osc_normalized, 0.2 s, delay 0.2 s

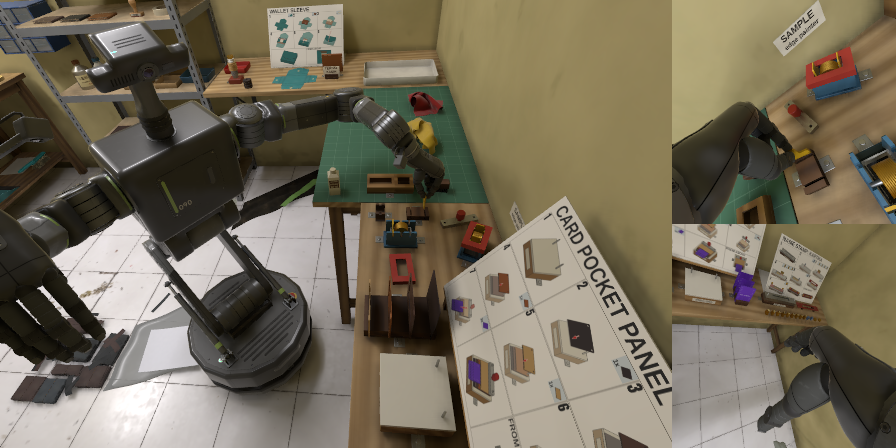R 454 -299 376, 0 0 -100, 100 0 0, 96, tips 15 -12 123, 21 106 124, 4 106 125, -13 107 122, -28 104 102. L 522 442 91, 1 0 -100, -79 -62 -1, 0, tips 15 -40 124, 16 -52 125, 7 -44 67, -10 -41 59, -21 -40 53. Base. Camera 854 -226 710, -51 49 -71, 73 67 -7

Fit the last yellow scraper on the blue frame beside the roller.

[0.004, -0.005, -0.003, 0.000, 0.000, 0.000, -1.00, 0.000, 0.000, 0.000, 0.000, 0.000, 0.000, 0.000, 0.000, 0.000, 0.000, 0.000, 0.000, 0.000, 0.000, 0.000, 0.040, -0.226, -0.003, 0.024, -0.027, 0.057, 0.99, 0.000, 0.000, 0.000, 0.000, 0.000, 0.000, 0.000, 0.000, -0.009, 0.000, 0.000, 0.000, -0.001, -0.003, -0.007, 0.000, 0.000, 0.000]
